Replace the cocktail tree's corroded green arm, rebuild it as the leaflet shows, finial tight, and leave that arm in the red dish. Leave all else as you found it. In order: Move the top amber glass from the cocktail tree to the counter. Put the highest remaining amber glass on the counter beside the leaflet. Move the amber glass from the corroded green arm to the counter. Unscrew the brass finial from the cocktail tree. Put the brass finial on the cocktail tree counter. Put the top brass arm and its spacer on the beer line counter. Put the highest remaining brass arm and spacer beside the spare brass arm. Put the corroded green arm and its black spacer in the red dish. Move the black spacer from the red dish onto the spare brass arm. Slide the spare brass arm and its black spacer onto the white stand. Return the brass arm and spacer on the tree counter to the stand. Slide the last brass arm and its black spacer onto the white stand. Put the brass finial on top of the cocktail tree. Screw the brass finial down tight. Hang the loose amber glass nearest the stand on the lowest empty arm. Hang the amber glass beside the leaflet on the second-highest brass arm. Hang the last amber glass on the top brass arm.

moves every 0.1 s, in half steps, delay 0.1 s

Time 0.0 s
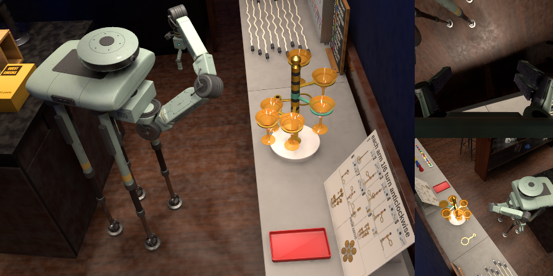C544 R429805685500600500538500592120e458788611

hold
R500496500
R500488500e500488500
R500476500e500474500
R500464500e500464500
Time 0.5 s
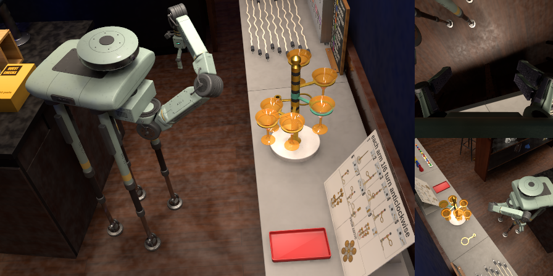C544 R429802685500600500538500592120e457785611

R500456500e498458501
R500450500e497454502
R500456500e498458501
R500462500e500462500
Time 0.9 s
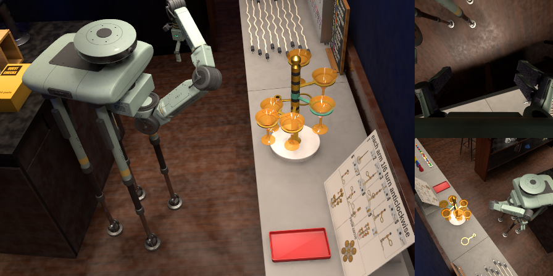C544 R429791685500600500538500592120e457775611

R500460500e501460502
R498458501e500458500
R500460500e500460500
R500462500e500462500
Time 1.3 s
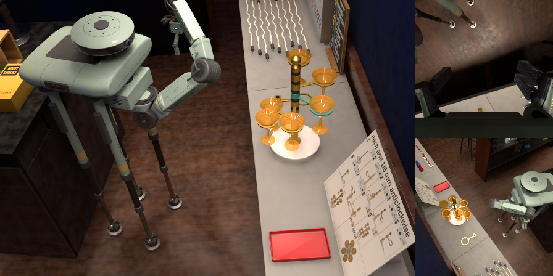C544 R429783685500600500538500592120e457766612

R500462500e500462500
R500464500e502462499
R500462500e502460499
R500460500e500458500
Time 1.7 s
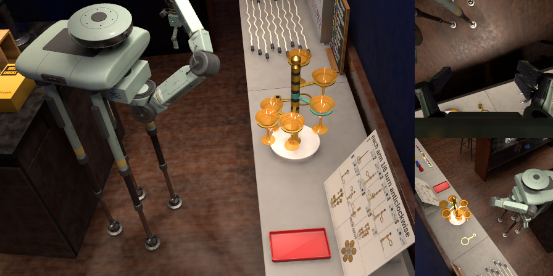C544 R429774685500600500538500592120e457758611

R500456500e498456501
R500458500e500458500
R500462500e502460499
R500468500e503462498
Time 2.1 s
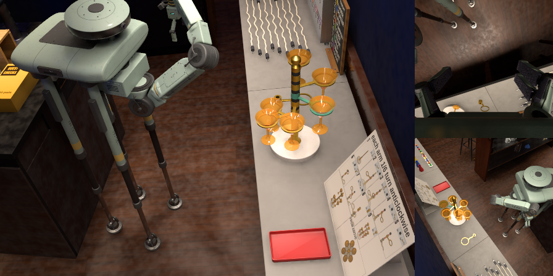C544 R429764685500600500538500592120e457749611

R500478500e503470498
R500490500
hold
hold
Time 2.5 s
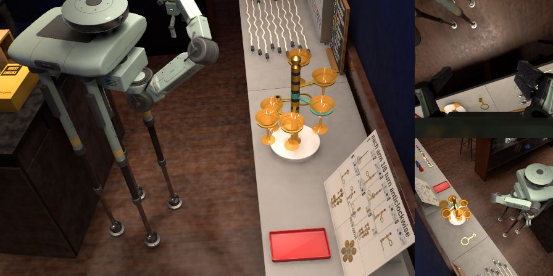C544 R429762685500600500538500592120e458745611

hold
hold
hold
B505504500
B516513500
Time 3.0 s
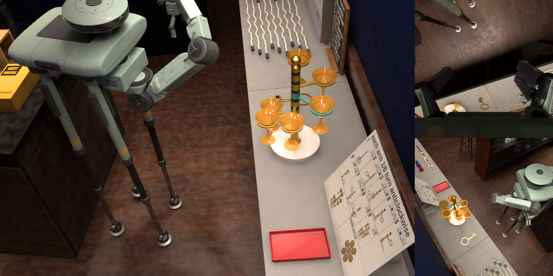C544 R429762685500600500538500592120e458745611

B526522500
B532527500
B530525501
B523519501
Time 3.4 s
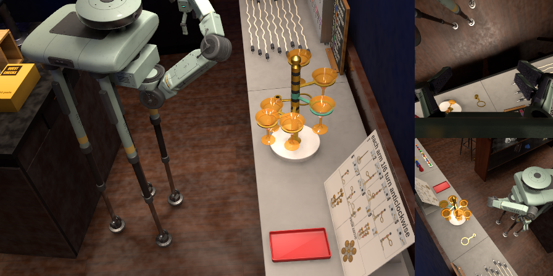C544 R446762690500600500538500592120e474745616

B511509500
hold
hold
hold
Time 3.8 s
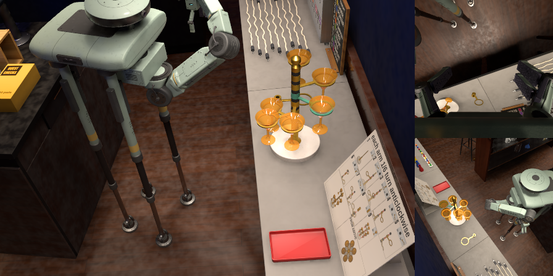C544 R448762691500600500538500592120e477745617

hold
hold
hold
R510498489506508499484
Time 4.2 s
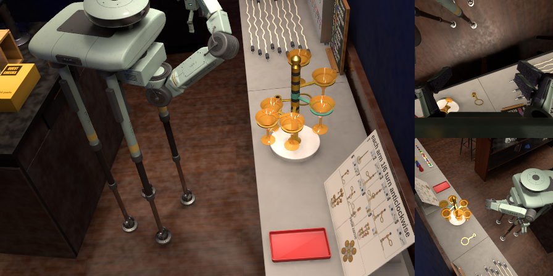C544 R448762691500600500538500592120e477745617

R525496475513516499500
R546490456521528499500
R560486445528538499500
R567482438529542498500
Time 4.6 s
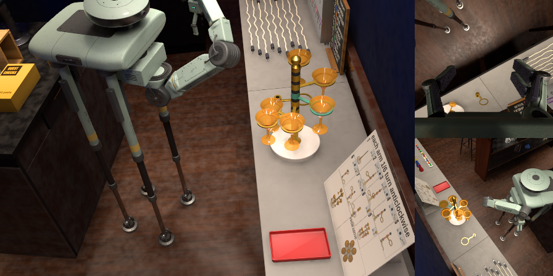C544 R458760682502599515556486582104e477750601

R570480434531544497500
R572478433531546497500e464536391
R572478433531546497500e446526392
R571476431531546497500e447530406
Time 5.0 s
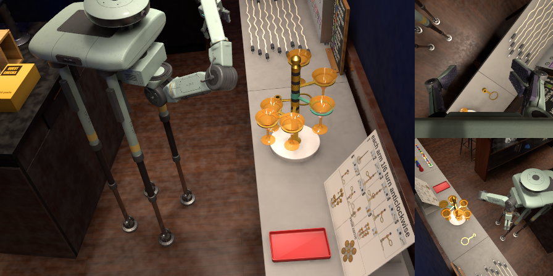C544 R475755666515591538581467548104e470758578

R572474433531546497500
R573474432531548497500
R572474430530548496500
R571472431530546496500
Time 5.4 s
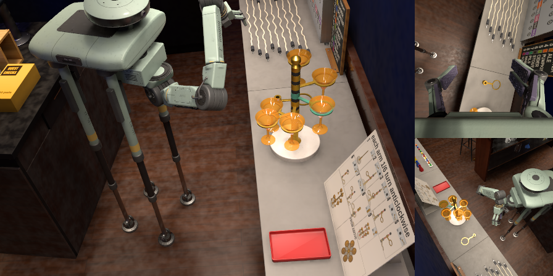C544 R491749650533580551591458507104e460767562

R571474431530546496500
R571476431529546494500
R571474431529546494500e470534467
R571476428532546495500
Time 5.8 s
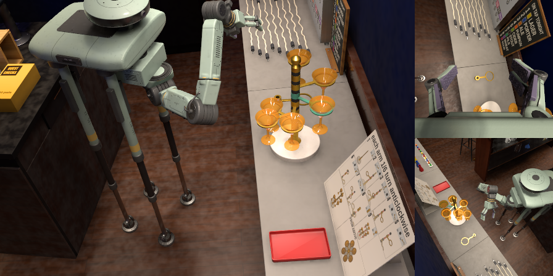C544 R505744637551568553586458471104e453774554

R573478427534546494500
R568478428531546493500
R568480428531546493500
R570482427533544492500
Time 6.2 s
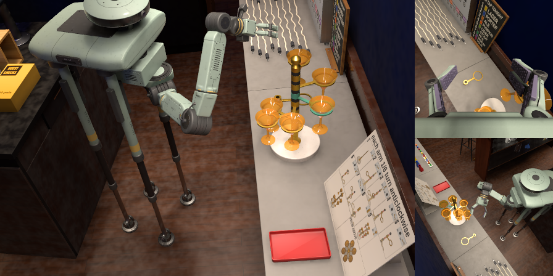C544 R521739620572553546567467434104e446779548

R568486428534544494500e484526486
R567488426535544493500e492526491
R567490426535544493500
R558492434531538493500
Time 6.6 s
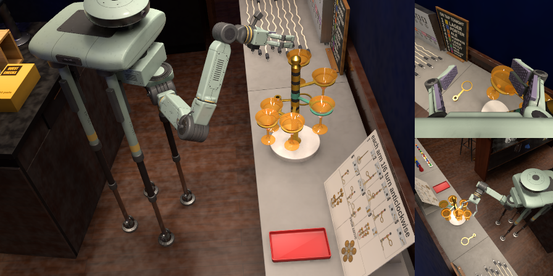C544 R536736604587538532540486409104e443784546

R549494442526532493500
R536498459520524495500
R522500475512514497500
R508500490506506499500
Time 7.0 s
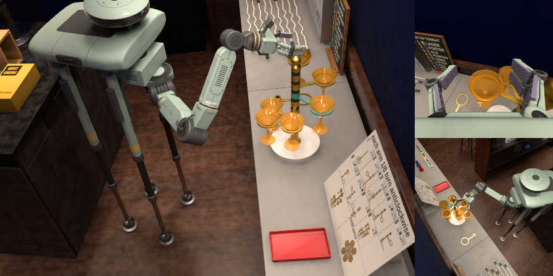C544 R544735594593531521522499403104e443786545

hold
hold
R501500502
E499502
E496518
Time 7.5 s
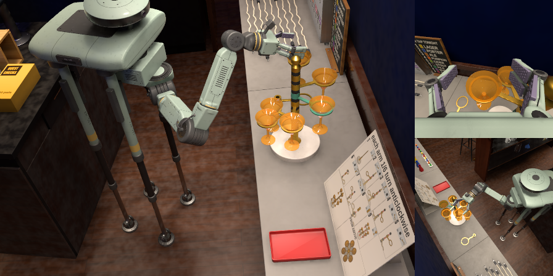C544 R544735594593531521522500402104e443787545

E490544
E484567
E483571
E487553
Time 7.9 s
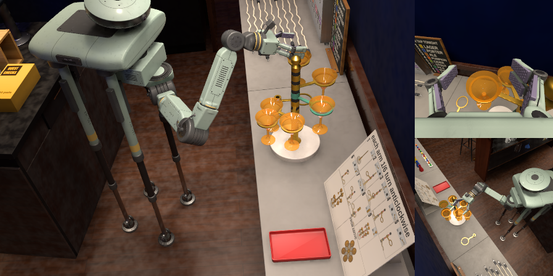C544 R544735594593531521522500402104e443787545

hold
hold
hold
hold
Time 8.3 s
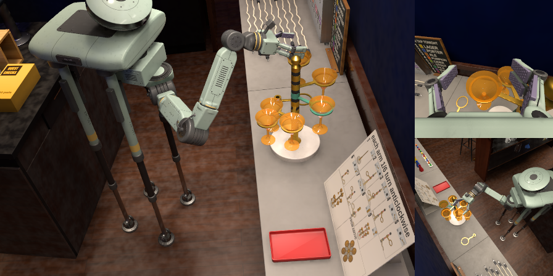C544 R544735594593531521522500402104e443787545

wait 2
R503516500
R507534500
R511546502
R511548502
